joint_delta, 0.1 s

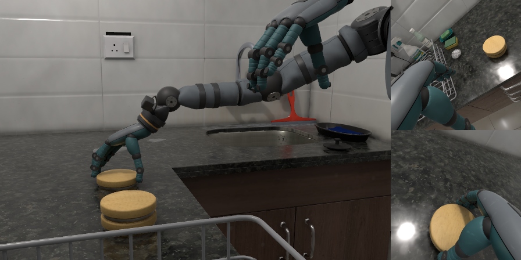R joints 54 29 -34 41 37 -45 33, 652 -326 26, 16 21 -97, 88 -47 4, 96, tips 15 -7 123, 21 105 123, 4 108 123, -13 112 119, -28 109 99. L joints 96 32 -73 121 67 -102 82, 422 50 268, 0 0 -100, -100 0 0, 96, tips 15 12 123, 21 -106 124, 4 -106 125, -13 -107 122, -28 -104 102. Torso joints 767. Camera 710 533 299, -28 -94 -19, -96 28 0

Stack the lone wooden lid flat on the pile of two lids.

R502494500484501511494500t500489497i500506498m500503500r500500500
